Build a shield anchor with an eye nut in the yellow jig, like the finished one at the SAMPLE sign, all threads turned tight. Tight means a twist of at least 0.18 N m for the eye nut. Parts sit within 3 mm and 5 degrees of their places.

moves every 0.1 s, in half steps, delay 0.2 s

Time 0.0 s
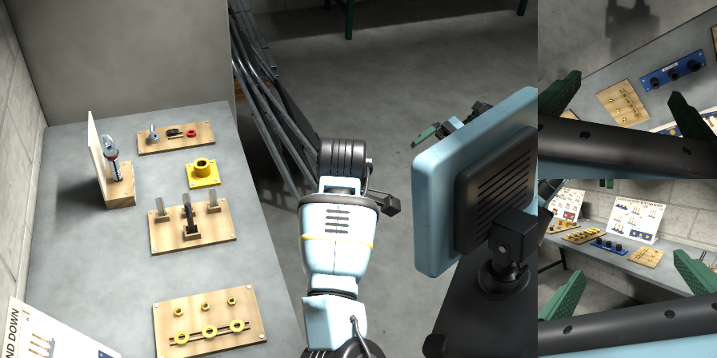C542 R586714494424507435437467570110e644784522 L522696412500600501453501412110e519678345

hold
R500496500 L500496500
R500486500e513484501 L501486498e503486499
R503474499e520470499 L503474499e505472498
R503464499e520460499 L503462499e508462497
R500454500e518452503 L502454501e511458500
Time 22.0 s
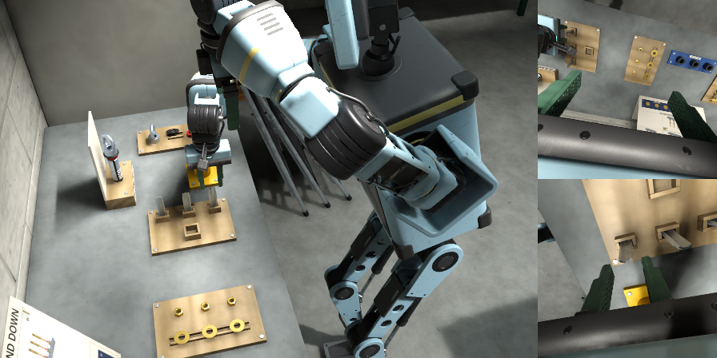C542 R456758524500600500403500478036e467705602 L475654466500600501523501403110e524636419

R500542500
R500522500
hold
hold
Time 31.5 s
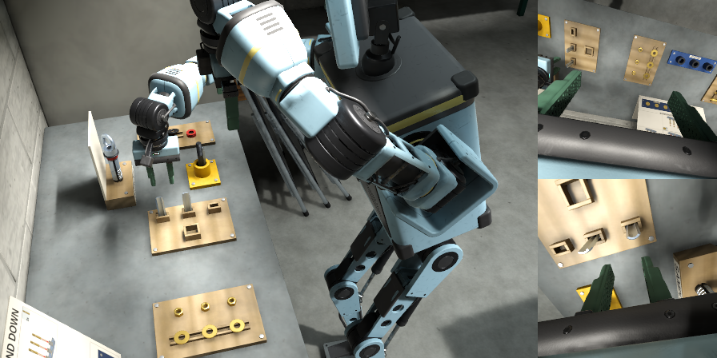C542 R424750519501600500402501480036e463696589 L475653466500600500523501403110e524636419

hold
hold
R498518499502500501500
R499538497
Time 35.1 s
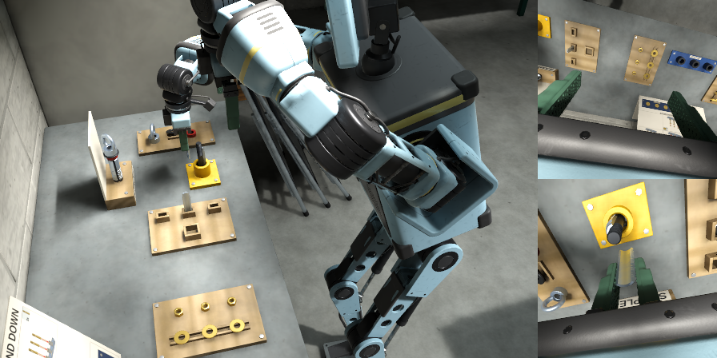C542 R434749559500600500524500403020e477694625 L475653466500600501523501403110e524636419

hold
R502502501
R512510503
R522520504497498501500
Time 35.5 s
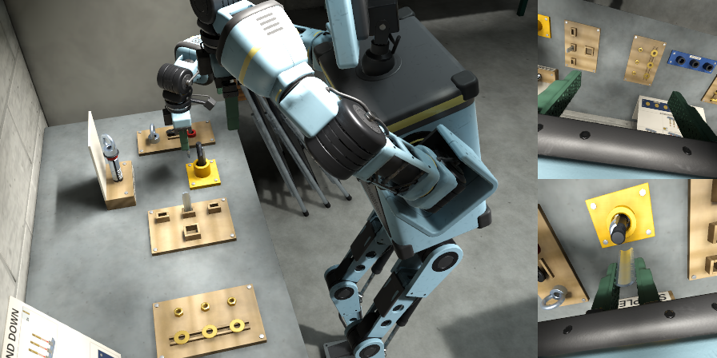C542 R434749559500600500524500403020e477695625 L475653466500600501523501403110e524636419

R524528505
R519530507497500501500
R511530504
R504528501
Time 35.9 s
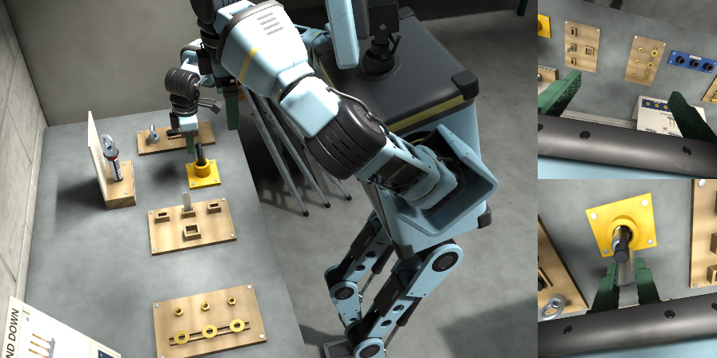C542 R439755560499600499524499403020e479697628 L475653466500600501523501403110e524636419

R502530501
R500532500
R500532500
R500528500
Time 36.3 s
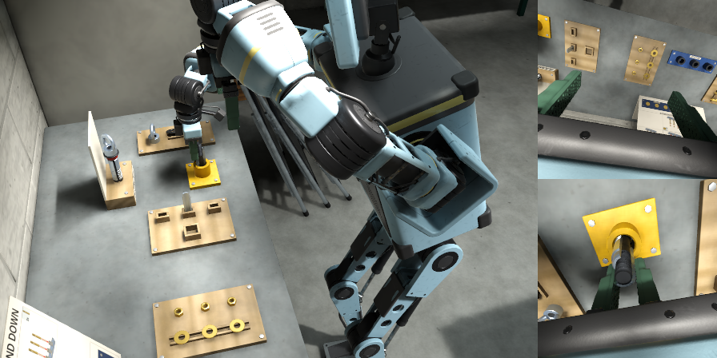C542 R439761560499600498524499403020e480700629 L475653466500600501523501403110e524636419

R500516500
hold
hold
hold
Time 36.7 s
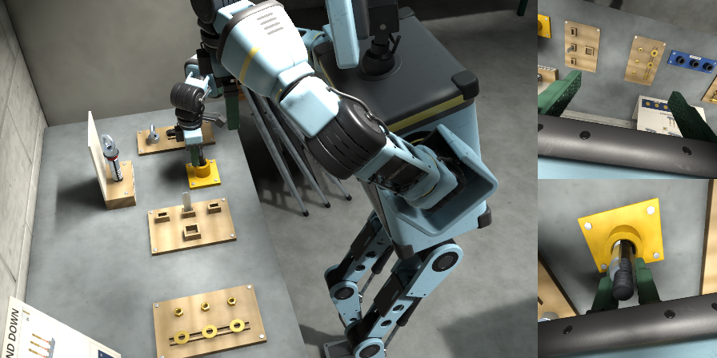C542 R439765560498600498524499403020e480701628 L475653466500600501523501403110e524636419

R500504500500498500512
hold
hold
hold
hold
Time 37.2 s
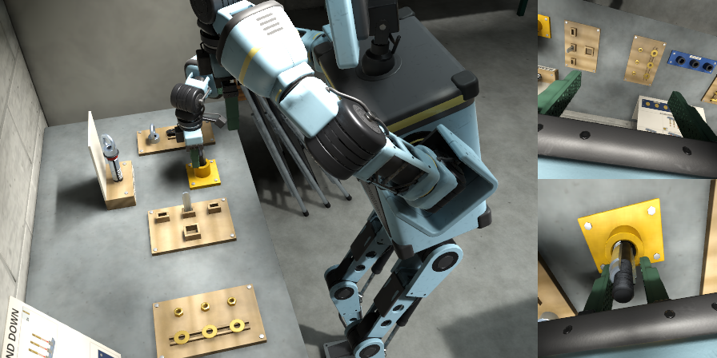C542 R439765560499600498525499403032e480701628 L475654466500600501523501403110e524636419

hold
R500482500
R500462500
R500438500
R500424496500504500504e497464501
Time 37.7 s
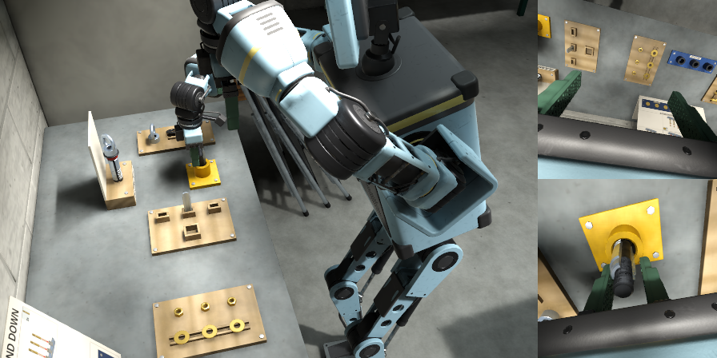C542 R439761560498600498525499403032e480700629 L475653466500600500523501403110e524636419

R500424483498518499500
R499436465501536498500
R497462443501560498500
R495488425500580500500
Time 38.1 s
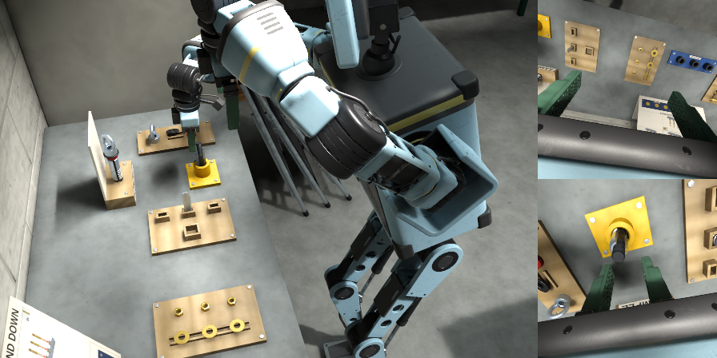C542 R439746557498600499512499401036e478693626 L475653466500600500523501403110e524636419

R496506419500590500500
R496512419498592499500
R497516419498592499500e471504433
R497520421498590499500e474504430
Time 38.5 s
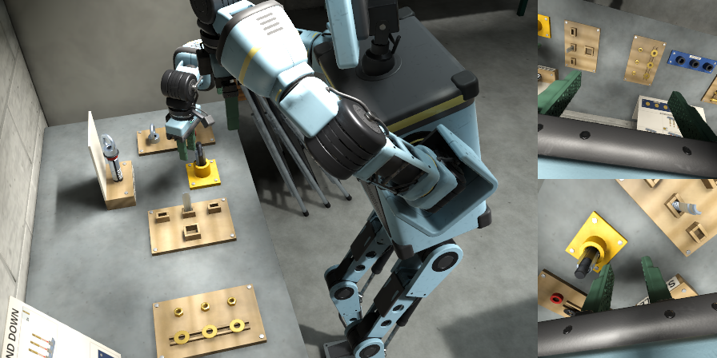C542 R439745540499600500450500413036e470694612 L475654466500600500523501403110e524636419

R497520426498584499500
R496518434500576500500
R498514450499558502500
R500508468497538501500
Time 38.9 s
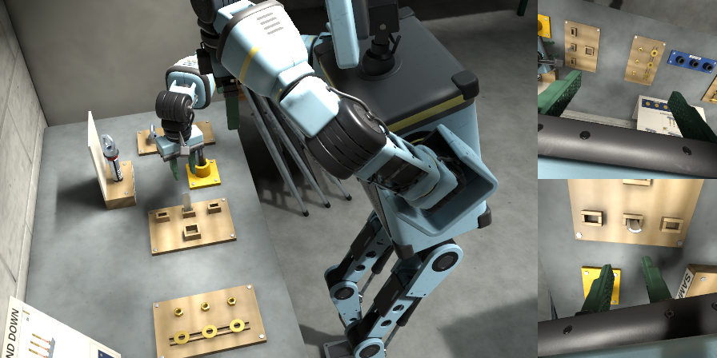C542 R438749524501600501409501459036e465696597 L475653466500600500523501403110e524636419

R500504485498520499500
hold
hold
hold
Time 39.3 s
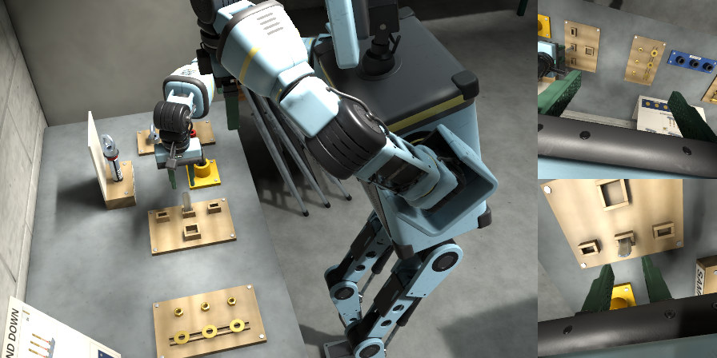C542 R438751519501600500403501477036e464696593 L475653466500600500523501403110e524636419

R502518501501502503500
R504540500501504503500
R504556500
R500558500
R500552500
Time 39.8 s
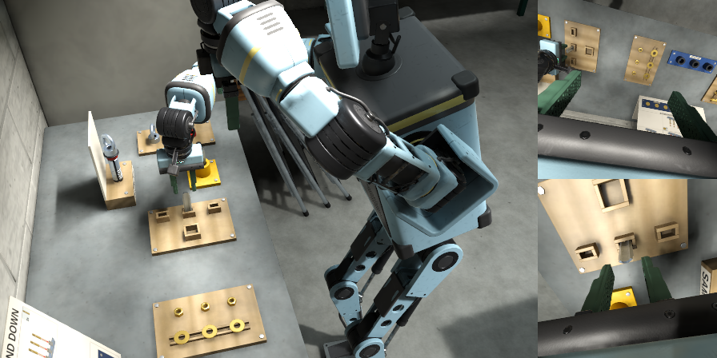C542 R439758519500600500402500478036e464700593 L475654466500600501523501403110e524636419

R500542500
R500524500
hold
hold
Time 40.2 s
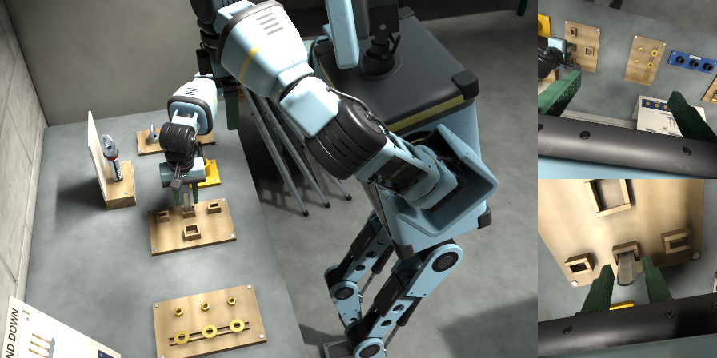C542 R439767519500600500402500478036e465704593 L475653466500600501523501403110e524636419

R499500502500500500479
hold
hold
hold
hold
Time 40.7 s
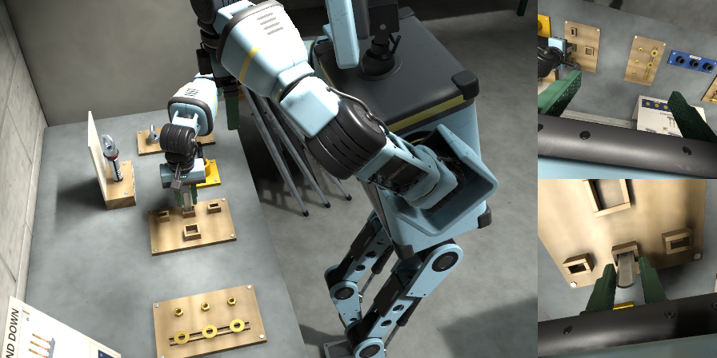C542 R439767519500600500402500478020e465705593 L475653466500600501523501403110e524636419

hold
R500480500500500500494
R500458500
R502432501
R506420507500508500500
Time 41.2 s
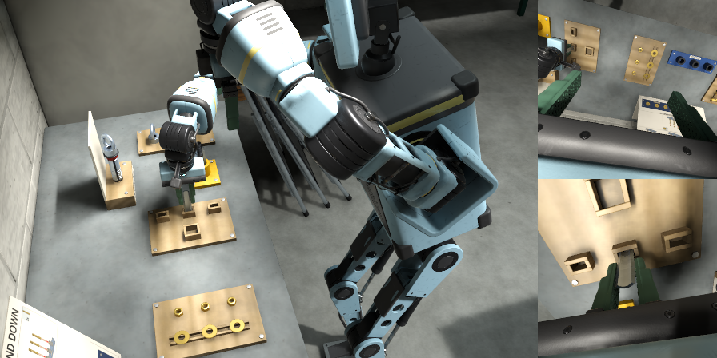C542 R439763520500600500402500478020e465703593 L475653466500600501523501403110e524636419

R509436516500538500500
R512466529498570499500e505480530
R515488538498588499500
R515496543497594501500
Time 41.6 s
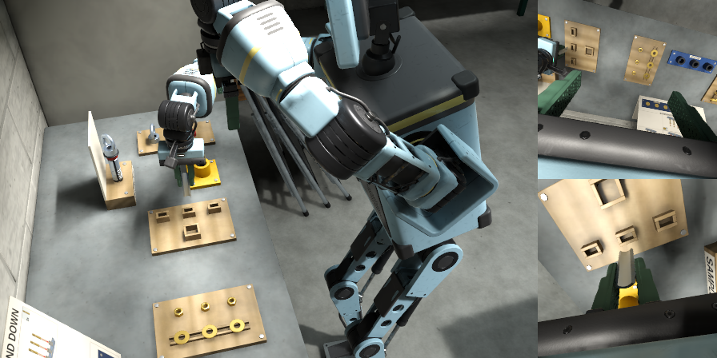C542 R441750523500600500400500506020e465696598 L475653466500600501523501403110e524636419

R517500543497596501500
R517500543498598499500
R517500543498596499500
R517500543500594500500
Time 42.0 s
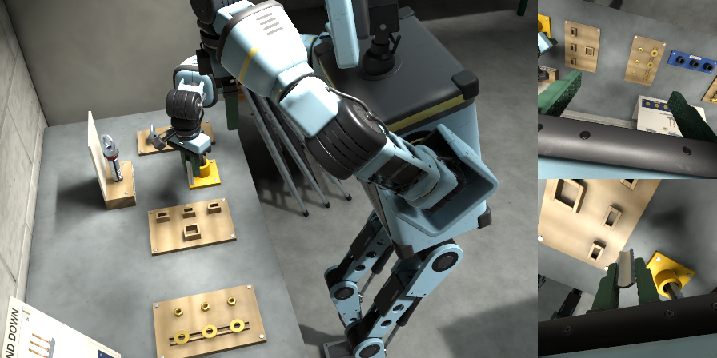C542 R444749533499600500429500570020e468697607 L475653466500600501523501403110e524636419

R517500543500596500500e518496542
R517500543498596499500
R517500543498596499500
R517500543498596499500
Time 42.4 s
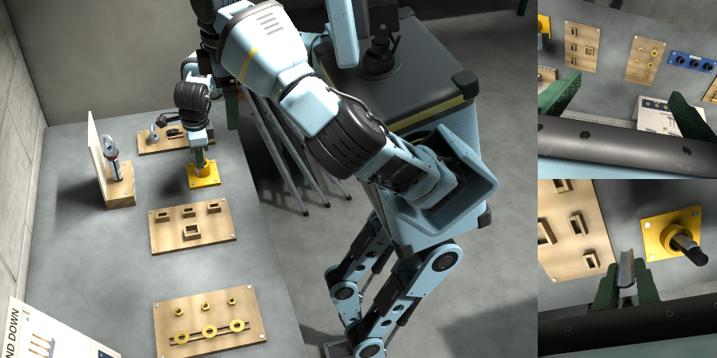C542 R447749542499600500492500600020e472697617 L475653466500600501523501403110e524635419

R516500541500592500500
R515500538500584500500
R510500530500564500500
R507500520500542500500
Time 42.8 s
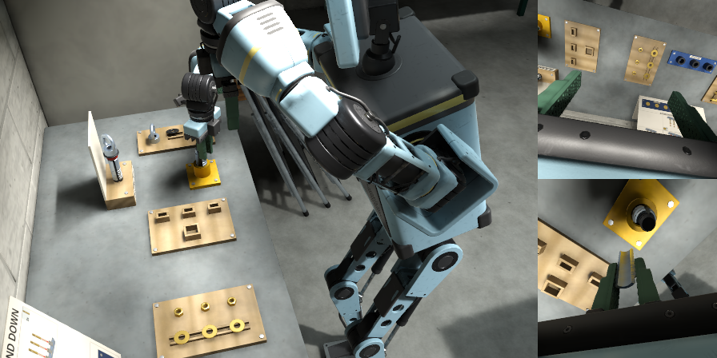C542 R451749551500600500557500582020e477698625 L475653466500600501523501403110e524635419

R504500510500522500500e505492509
R501500503
hold
hold
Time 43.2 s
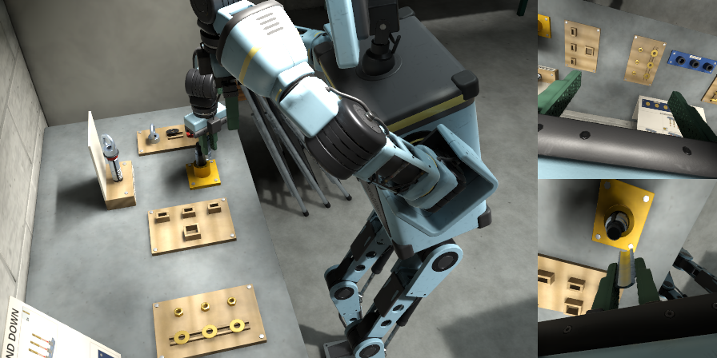C542 R452749554499600500573500569020e479697628 L475654466500600501523501403110e524636419

R488508508498500499500
R478518517499500497500
R477526521499502497500
R480528518
R487528512
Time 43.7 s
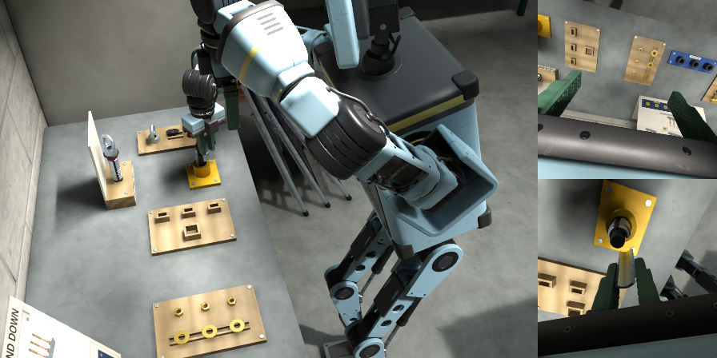C542 R450751556501600499572500569020e479698628 L475653466500600501523501403110e524636419

R494528504
R499530502500500500500
R500534500
R500532500
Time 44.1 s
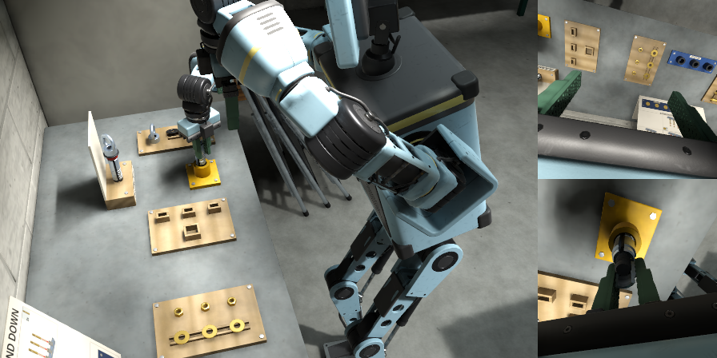C542 R446758558501600499573500568020e480701629 L475653466500600500523501403110e524636419

R500530500
R500518500
hold
hold
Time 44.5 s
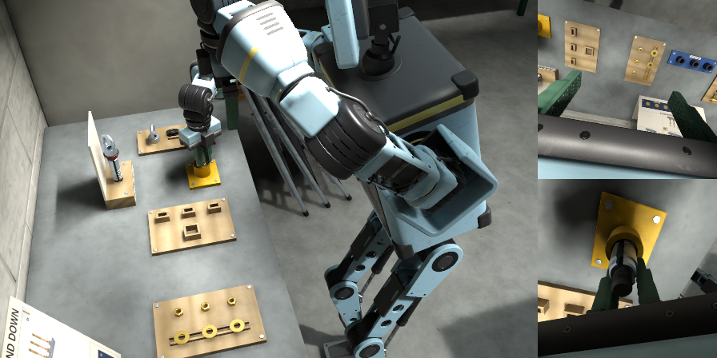C542 R446765558501600499573500568020e480704629 L475653466500600500523501403110e524636419

hold
hold
hold
hold
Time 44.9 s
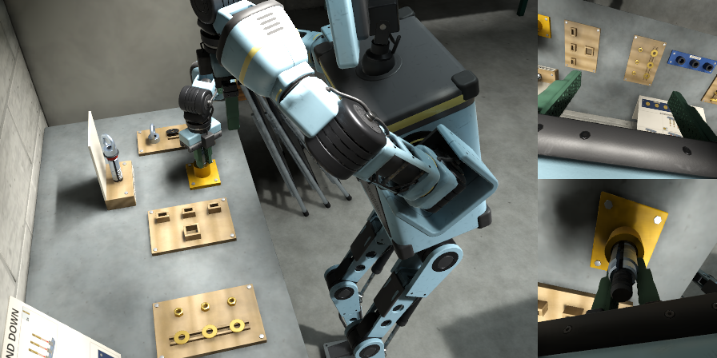C542 R446765558501600499573500568020e481704629 L475653466500600501523501403110e524636419

R500500500500500500512
hold
hold
hold
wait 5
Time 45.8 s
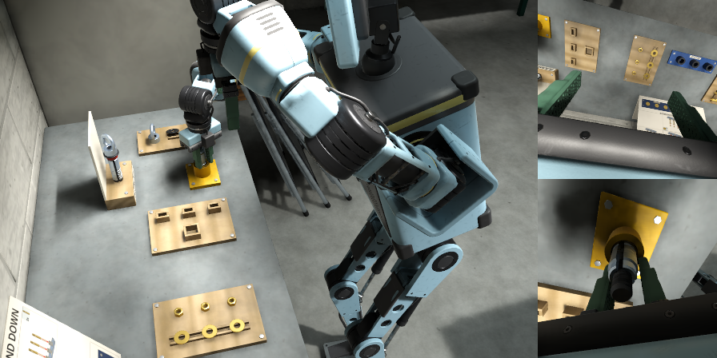C542 R446765558501600499573500568032e481704629 L475653466500600501523501403110e524636419

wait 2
R500480500
R500456500
R500426500
R498410506500498500521
R489422534505490504500
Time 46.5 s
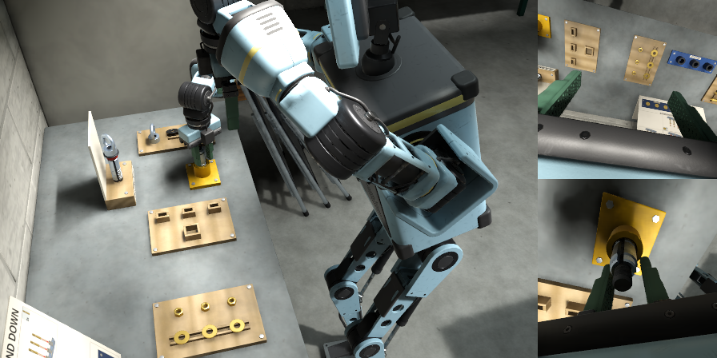C542 R446759558501600499573500568032e480701629 L475653466500600500523501403110e524636419

R481452570510482508500e525468534
R475486596514476514500
R471516605515472517500
R475538602515470517500
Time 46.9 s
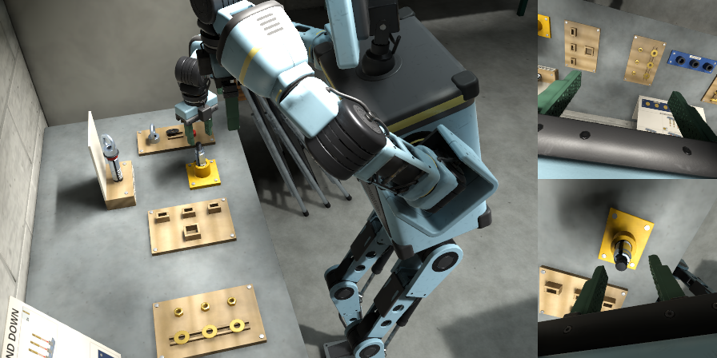C542 R443745569496600503566500575053e486694636 L475654466500600501523501403110e524636419

R476548598514470519500
R476552598512470520500
R475552596512470520500
R474556582511472522500
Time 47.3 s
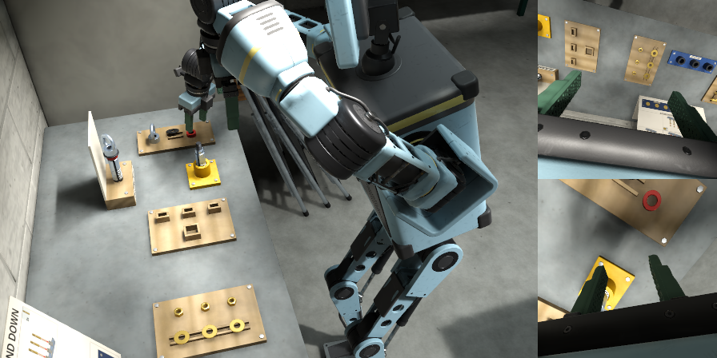C542 R437753590481598511548500588053e499696647 L475654466500600501523501403110e524636419

R474560565509472521500
R477554541505478515500
R482542519503486510500
R490522504502494505500
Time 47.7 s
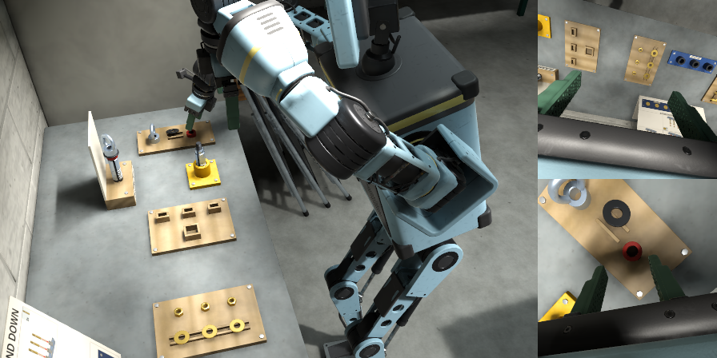C542 R432766607464593511529499596053e508698652 L475653466500600501523501403110e524636419

R498506499501498503500
hold
hold
R498512499
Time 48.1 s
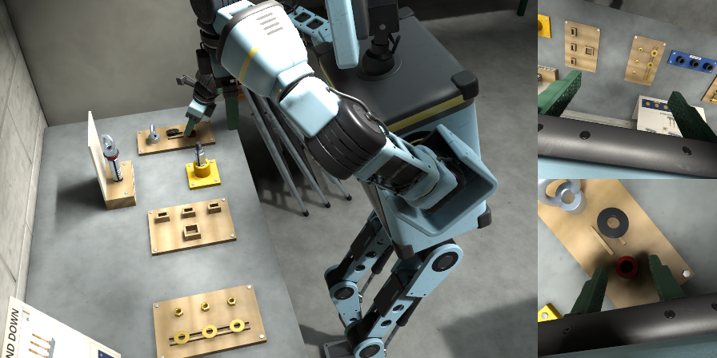C542 R430770608461591510524500597053e508698652 L475653466500600501523501403110e524636419

R494524498
R494528498
R494522498
R496512499
